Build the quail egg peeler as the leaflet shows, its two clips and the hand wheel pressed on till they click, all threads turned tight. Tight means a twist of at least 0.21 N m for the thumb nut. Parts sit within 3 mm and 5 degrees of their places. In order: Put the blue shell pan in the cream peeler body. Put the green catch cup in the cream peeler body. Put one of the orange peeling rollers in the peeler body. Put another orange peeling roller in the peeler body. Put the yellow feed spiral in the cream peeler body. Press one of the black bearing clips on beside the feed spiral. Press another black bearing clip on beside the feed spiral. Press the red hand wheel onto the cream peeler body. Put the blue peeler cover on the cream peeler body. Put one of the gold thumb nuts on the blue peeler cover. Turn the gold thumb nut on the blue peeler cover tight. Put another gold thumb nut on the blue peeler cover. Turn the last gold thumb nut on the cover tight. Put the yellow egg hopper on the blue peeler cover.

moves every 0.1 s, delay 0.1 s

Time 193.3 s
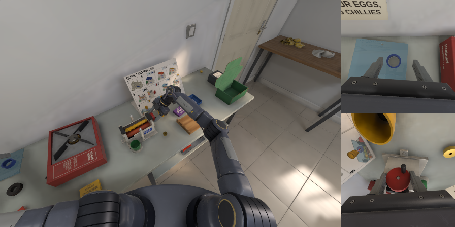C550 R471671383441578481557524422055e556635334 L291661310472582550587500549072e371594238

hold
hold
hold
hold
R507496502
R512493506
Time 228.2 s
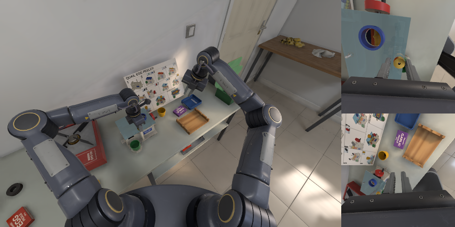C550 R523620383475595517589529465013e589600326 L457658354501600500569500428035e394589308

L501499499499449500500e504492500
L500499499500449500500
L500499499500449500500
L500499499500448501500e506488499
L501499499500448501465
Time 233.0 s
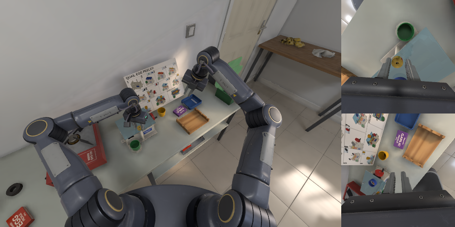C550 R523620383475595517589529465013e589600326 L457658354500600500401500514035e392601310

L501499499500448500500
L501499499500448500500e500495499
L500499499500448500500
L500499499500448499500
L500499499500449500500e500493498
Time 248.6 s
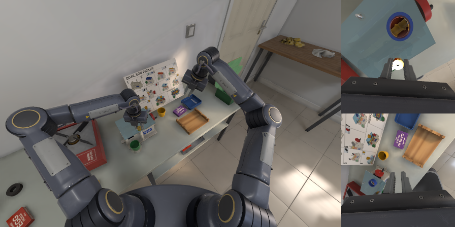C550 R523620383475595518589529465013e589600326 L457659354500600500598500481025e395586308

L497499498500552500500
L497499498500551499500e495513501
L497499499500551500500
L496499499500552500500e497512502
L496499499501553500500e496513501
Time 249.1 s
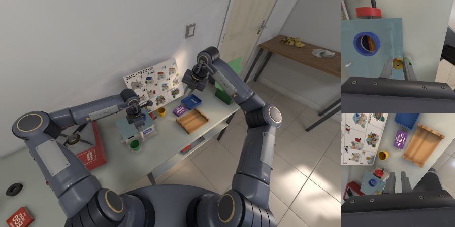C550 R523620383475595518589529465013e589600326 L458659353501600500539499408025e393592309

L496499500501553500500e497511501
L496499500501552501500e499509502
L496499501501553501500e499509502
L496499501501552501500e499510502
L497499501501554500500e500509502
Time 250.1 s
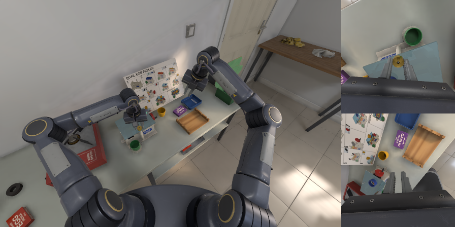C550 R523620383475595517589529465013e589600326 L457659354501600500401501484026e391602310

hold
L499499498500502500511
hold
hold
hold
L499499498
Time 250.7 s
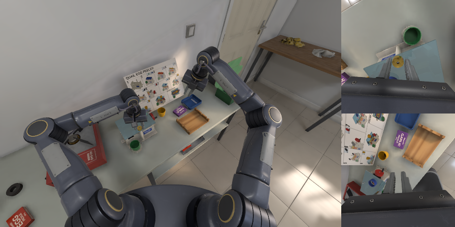C550 R523620383475595518589529465013e589600326 L457659354500600500401500487037e392602310

hold
hold
hold
L501489499
L500478499
L500473499
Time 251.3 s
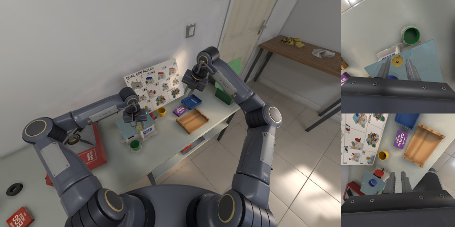C550 R523620383475595517589529465013e589600326 L457655354501600500401501488037e392601310

L500475499500497500500
L501484499500481500500
L501495499500465500500e502492499
L500499499500457500500e502493499
L500499499499456500500
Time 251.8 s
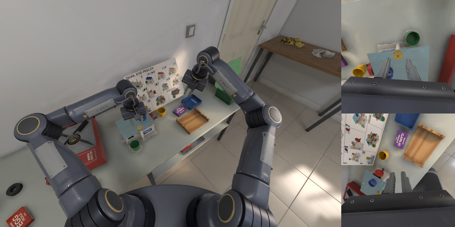C550 R523620383475595517589529465013e589600326 L457647354501600500411501454037e393594309

L500499499499456500500
L500498499500459500500e501492498
L499490501501473498500
L497479503503487495500
L495468506505492493500
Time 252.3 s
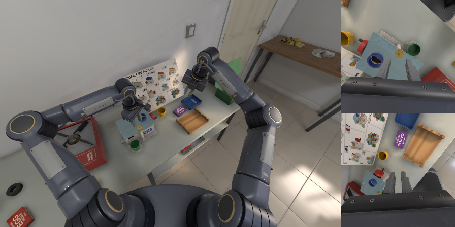C550 R523620383475595517589529465013e589600326 L457645354503600501459502409037e393589307

L494459508506491491500
L494455509506490489500e492491484
L493453510506490489500e493492485
L493452511506490489500e495491486
L494452510506489489500e496490487
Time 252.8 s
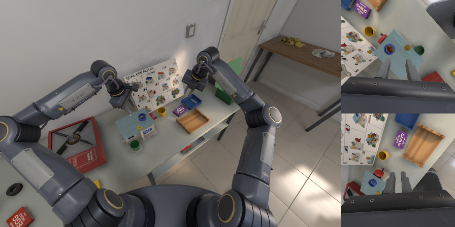C550 R523620383475595517589529465013e589600326 L453621360520597514478518404037e388583298

L493453510506489489500
L493457509506490490500
L495464507505492492500
L497473505504494494500
L499486502
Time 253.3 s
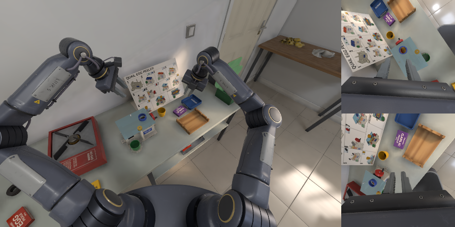C550 R523620383475595517589529465013e589600326 L450599365533590528500530405037e387578291

hold
hold
L500500499
hold
B502498500
B506493498
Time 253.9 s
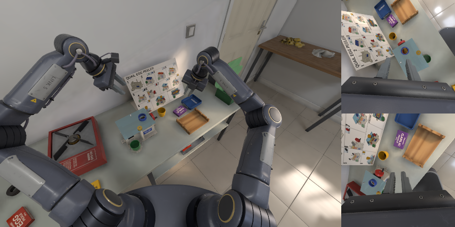C550 R523620383475595517589529465013e589600326 L449597365534589529502531405037e387577290

B511488497
B516483496
B521478494
B524474493
L502499499 B527470492
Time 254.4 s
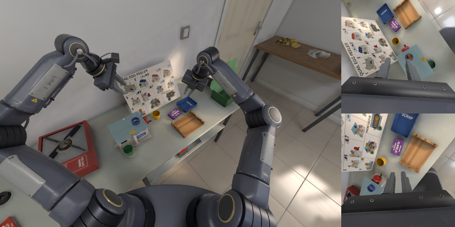C550 R523620383476595518589529465013e588600325 L449597366534589529502531405037e386577289

B531465491
B535461490
B538458489
B540456489
B543453488
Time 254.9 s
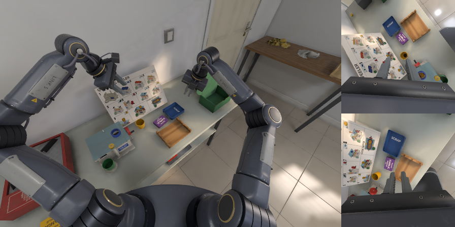C550 R523620383475595517589529465013e586600324 L449597366534589529502531405037e384577288

B545450487
B547449486
B548448486
B549446486
B547448487
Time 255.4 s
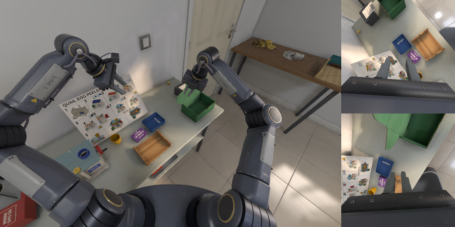C550 R523620383475595517589529465013e586600324 L449597365534589529502531405037e384577287

B548447486
B547447486
B546448486
B545450487
B543453488
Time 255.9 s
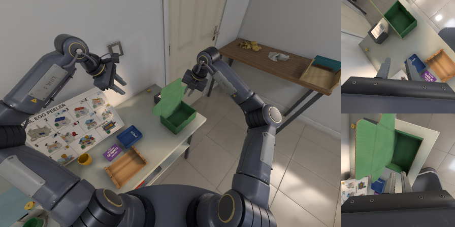C550 R523620383475595517589529465013e586600324 L449597365534589529502531405037e384577287

B542455488
B538458489
B535461490
B532465491
B529469492
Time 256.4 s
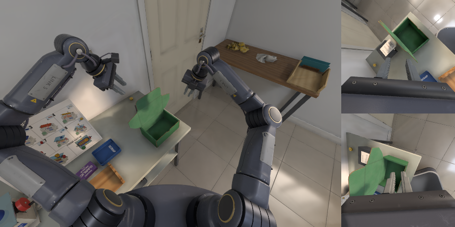C550 R523620383475595517589529465013e587600324 L449597365534589529501531405037e384577288

B525473493
B520477494
B516482495
B512487497
B508493498
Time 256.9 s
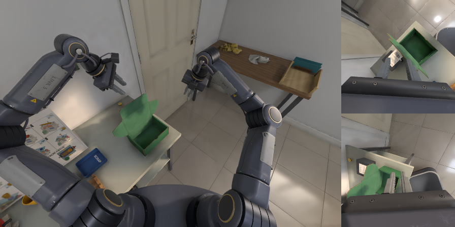C550 R523620383475595517589530465013e588600325 L449597365534589529501531405037e386577289

hold
hold
hold
hold
hold
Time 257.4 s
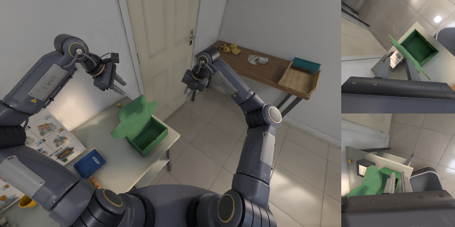C550 R523620383475595518589529465013e589600326 L449597365534589530502531405037e387577291

hold
hold
L494499507501495498500
L487499515501490495500
L483499520502486493500
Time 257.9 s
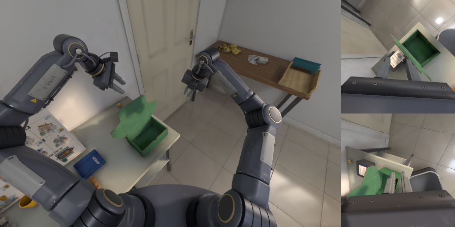C550 R523620383475595518589529465013e589600326 L447597368534588532507531405037e387577290

L480498524502484492503
L479498524502484492500
L480498524502484492500
L482498522502485493500
L484498519502487494500
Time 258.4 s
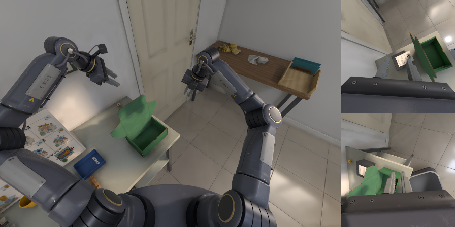C550 R523620383475595518589529465013e589600326 L437596381536582545539530413040e385579290

L489499513502491496500
L492499508501494497500
L491498510501493497500
L487498516502489495500
L482498521502486493500
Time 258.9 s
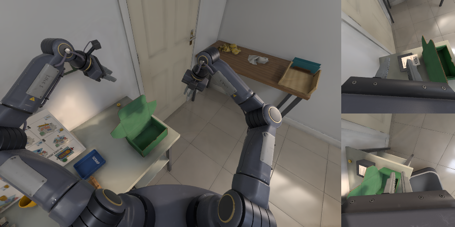C550 R523620383475595518589529465013e589600326 L430596389534578553556529422040e385581290

L480498523502485492500
L479498524502484492500
L480499522502484493500
L483498519502487494500
L488498514502490496500
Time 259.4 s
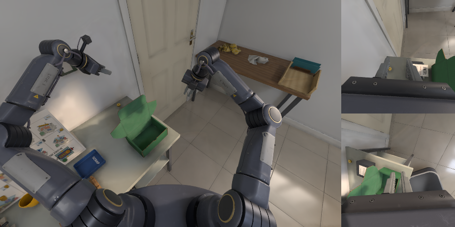C550 R523620383475595518589529465013e589600326 L419596402528571564579521442040e385582293

L491499510502492497500
L492500508502493497500
L488505512501491496500
L483513518501488494500
L482527520502487493500
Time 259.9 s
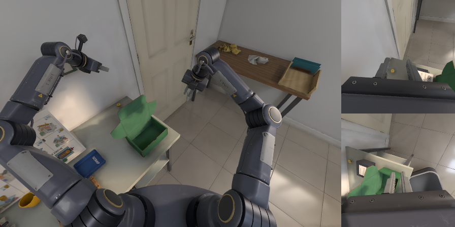C550 R523620383475595518589529465013e589600326 L412598410522568570589515457040e386583295

L484539518502488494500
L486547514502490495500
L491549509501493497500
L493550506501494498500e493526502
L494551506501495498500
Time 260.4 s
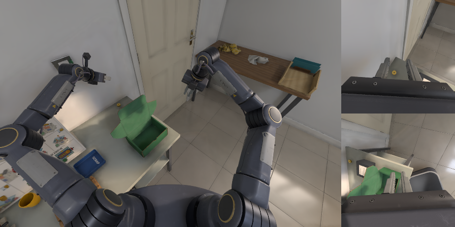C550 R523620383475595518589529465013e589600326 L404621418515564575597507475040e384593297

L494550505501496498500
L494551505501495498500
L495552506501495498500
L495549506500496498500
L494550505500496498500
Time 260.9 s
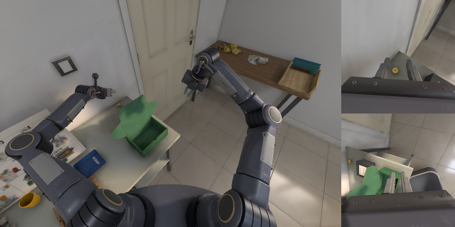C550 R523620383475595518589529465013e589600326 L401651422511563577599503484040e381607299

L494548505501495498500
L495540504501496498500
L497529503500497499500
L499515501
hold
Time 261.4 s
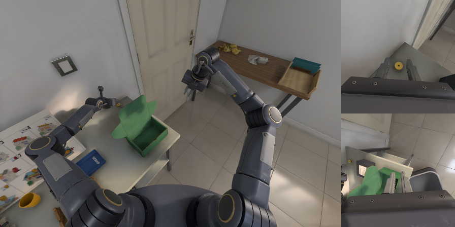C550 R523620383475595518589529465013e590600326 L398673425507562578600500491040e384620302

hold
hold
L502509502
L503519506
L505526509501500499500
L504526509
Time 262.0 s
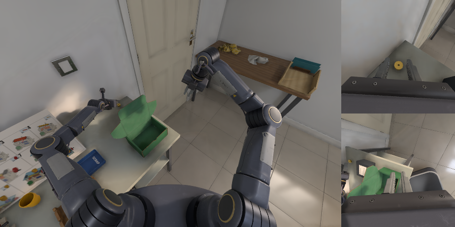C550 R523620383475595518589529465013e589600326 L399677426507562578600500491040e385624304

L503524507
L502517504
L502508501
hold
hold
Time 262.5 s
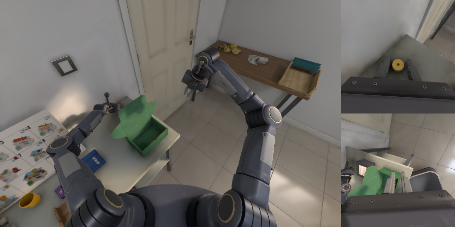C550 R523620383475595517589529465013e589600326 L400688430508561579600499491040e390632308

L500499499500500501460
hold
hold
hold
hold
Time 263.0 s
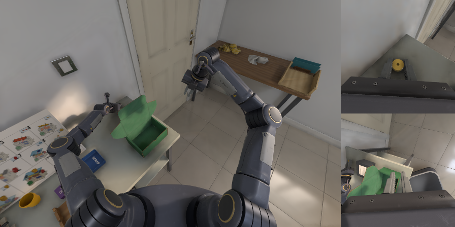C550 R523620383475595517589529465013e589600326 L400689430507561579600500491026e390632308

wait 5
L501498499
hold
hold
L501498499
hold
R501498499 L501496498
R504491498502499499500e501489497 L501486498
R509481498503498498500e504479492 L501473498
R513471497504497497500 L505460494
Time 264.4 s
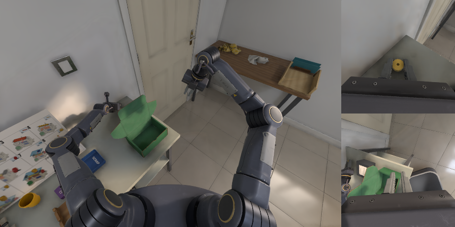C550 R523619383476595518589529466013e590598325 L400686430507561579600500491025e389630307

R515464497506497497500e504472489 L508452489e488470491
R516462496506496496500e504468485 L511450485e488468488
R517463496506496496500e502473487 L514450482
R514469497505497497500e500482491 L515451480
R511477498504498498500e500485492 L515450480
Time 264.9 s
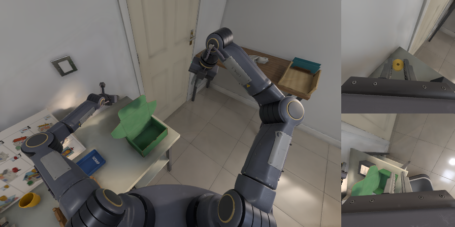C550 R531601382481595526593526474013e592583318 L404662424507561579600500491025e383613302

R505487499e499490495 L514450480
L515450480
R501500499 L514451481
L515450481
L515451481
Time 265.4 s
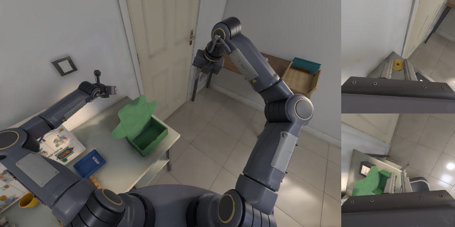C550 R534594381482594529594525477013e592578316 L412635414507561579600500491025e381593293

L514452481e503476488
L511461484
L509470488
L506483493
L502494497
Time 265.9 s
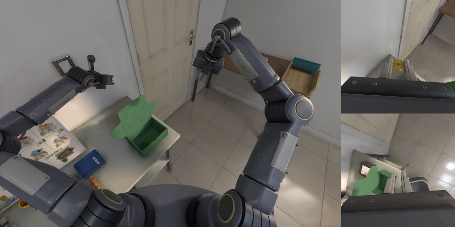C550 R534595381482594529594525477013e592579316 L418612405507561579600500491025e383580287

hold
hold
hold
B498504506
B493510515
B488517526
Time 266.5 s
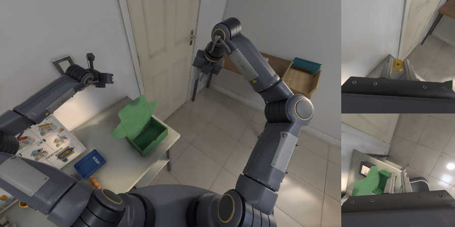C550 R534595381482594529594525477013e592579316 L418611404507562578600500491025e382580286

B484524537
B480531547
L498500499500500499500 B476536555
B472540562
B469543568
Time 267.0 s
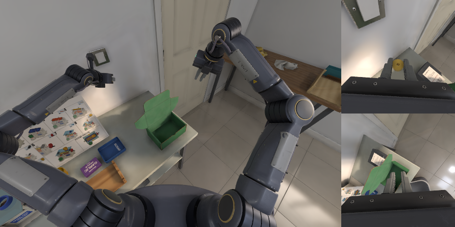C550 R534595381482594529594525477013e592579315 L418611404507562578600500491025e383579285

L500498498 B468546572
B466547575
B464550579
B465549577
B466548576
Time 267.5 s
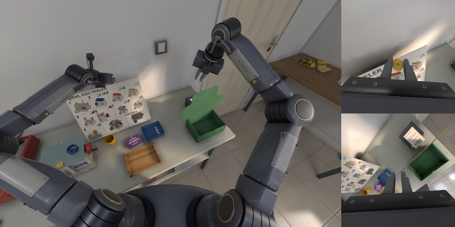C550 R534595381482594529594525477013e593579315 L418611404507562578600500491025e383580286

B467546573
B469544568
B472540562
B476534554
B480529546
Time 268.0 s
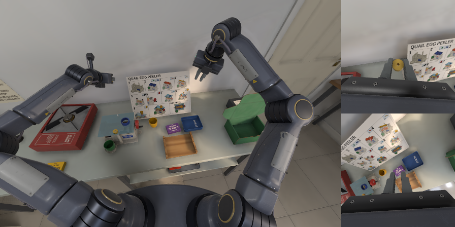C550 R534594381482594529594525477013e593579316 L419611404508561578600499491025e384580286

B485523535
B489516525
B494509514
hold
hold
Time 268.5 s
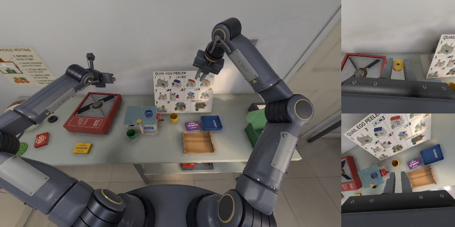C550 R534595382482594529594525477013e593579316 L419611405508561578600499491025e384580287

hold
hold
hold
hold
hold
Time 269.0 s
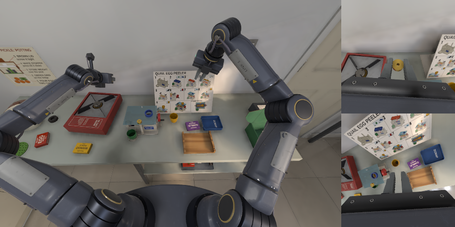C550 R534595381482594529594525477013e592579316 L419611404507562578600500491025e383580286

R497510500502498499521 L508507496500499500500
R492523501505495498540 L517517492
R488535502507492497540 L525525489500498500500
R486541503508491496540 L530530487500497500500
R487539502508492496540e507521506 L531533487500497500500e505504512
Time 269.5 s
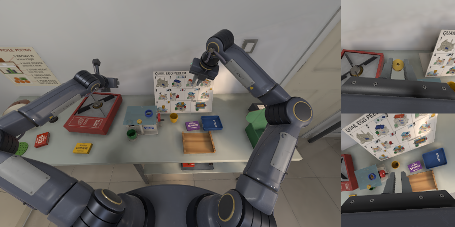C550 R530604382483592534596523485019e595583317 L425618402506562579600500493025e384578287

R488535502507492497540 L533535486500497500500e504511517
R491523501505494498534 L532534486500497500500e504514520
R494516500503496499500 L533534485500497500500e505518523
R495514500503497499500 L532534486500497500500e507522526
R494517501504496498500 L530532487500497500500e509523526
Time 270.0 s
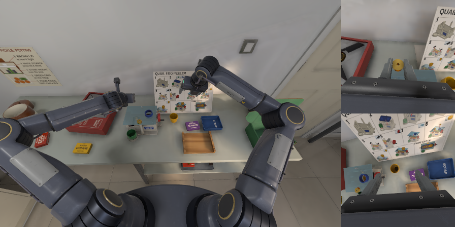C550 R524621384483589542598519500081e598591319 L442638395501561579600500498025e386584296

R491525501506495497500 L526527488500497500500e509521523
R488532501506493497500 L519520491
R490528501505494498500 L510510495
R492521501505495498500
R494514500504496499500
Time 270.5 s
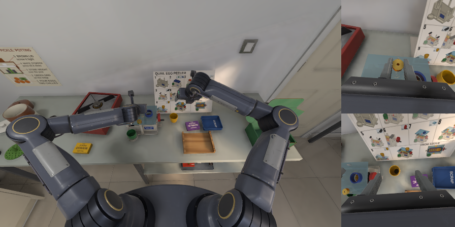C550 R519635385482586548598514511081e598598320 L454650390498561579600500502025e390593306

R495513500503497499500
R493520501504496498500
R489530502506493497500e496518506
R485538503508492496500e496525507
R484542502509491496500e494525507
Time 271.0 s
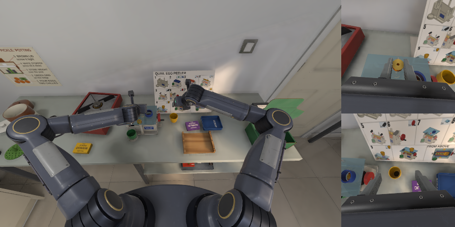C550 R515646386481582554597509521081e597603322 L454650390498562579600500502025e390593306

R486535501507492497500e493521506
R490526501505494498500e496519504
R495514500503496499500e497509502 L501499499
R499504499e498504501
Re500503500
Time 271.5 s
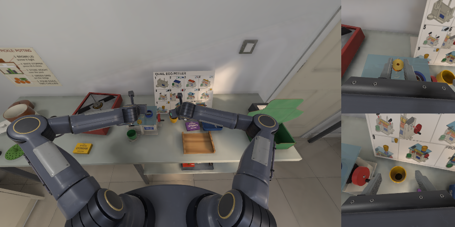C550 R508663387478577560594500534081e595614325 L454651390498562579600500502025e390593306

hold
hold
hold
L500500499
hold
L499500499500499500500
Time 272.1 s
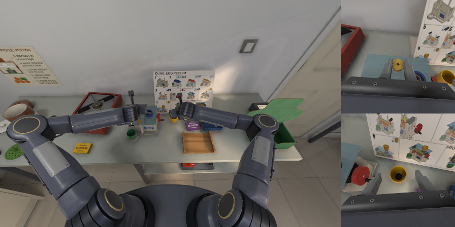C550 R508663387478577560594501534081e595614325 L454650390498562579600500502025e390593306

hold
hold
L501500507
L501500515
L501501519500501500500
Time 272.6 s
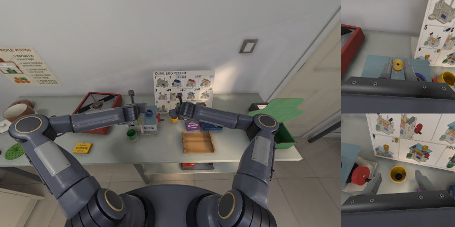C550 R508663387478577560594500534081e595614325 L454651393497562579600500503025e391593307

L501501517
L501502509
L501503502
L500505499
L500507499
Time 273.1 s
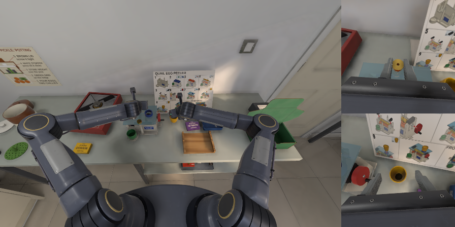C550 R508663387478577560594501534081e595614325 L454653398498562579600500502025e393595310

L500508499
L500508499
L500505499
hold
hold
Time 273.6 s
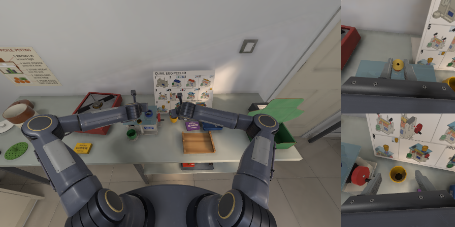C550 R508663387478577560594501534081e595614325 L454657398498562579600500502025e393598310

hold
L500500499
L500501499500500500517
hold
hold
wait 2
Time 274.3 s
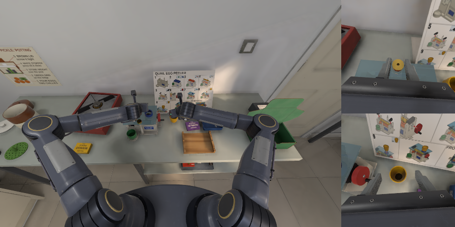C550 R508663387478577560594501534081e595614325 L454657399498562579600500502039e393598311

hold
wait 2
L500500499494500500500
L500501498487500500500e509489505
L501501498483500500500
L501501498483500500500
